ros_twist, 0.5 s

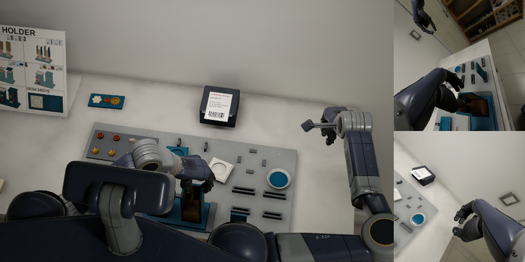R 552 -399 302, 0 0 -100, 98 18 0, 13, tips 15 33 125, 24 60 125, 6 61 125, -10 40 66, -21 39 59. L 392 -69 196, 4 -3 -100, -44 89 -5, 22, tips 15 -29 125, 24 -65 125, 6 -65 126, -10 -41 66, -22 -39 59. Base. Camera -419 -242 1621, 57 12 -81, 18 -98 -2

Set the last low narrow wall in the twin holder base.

right_twist: {linear: {x: 0.000, y: 0.000, z: 0.000}, angular: {x: 0.00, y: 0.00, z: 0.00}}
right_gripper: {position: 0.013}
right_thumb: {thumb_x: 0.000, thumb_y: 0.000, thumb_z: 0.000}
right_index: {index_x: 0.000, index_y: 0.000, index_z: 0.000}
right_middle: {middle_x: 0.000, middle_y: 0.000, middle_z: 0.000}
right_ring: {ring_x: 0.000, ring_y: 0.000, ring_z: 0.000}
right_little: {little_x: 0.000, little_y: 0.000, little_z: 0.000}
left_twist: {linear: {x: -0.017, y: -0.083, z: -0.006}, angular: {x: 0.01, y: 0.03, z: 0.73}}
left_gripper: {position: 0.022}
left_thumb: {thumb_x: 0.000, thumb_y: 0.000, thumb_z: 0.000}
left_index: {index_x: 0.000, index_y: 0.000, index_z: 0.000}
left_middle: {middle_x: 0.000, middle_y: 0.000, middle_z: 0.000}
left_ring: {ring_x: 0.000, ring_y: 0.000, ring_z: 0.000}
left_little: {little_x: 0.000, little_y: 0.000, little_z: 0.000}
cmd_vel: {linear: {x: 0.000, y: 0.000}, angular: {z: 0.000}}
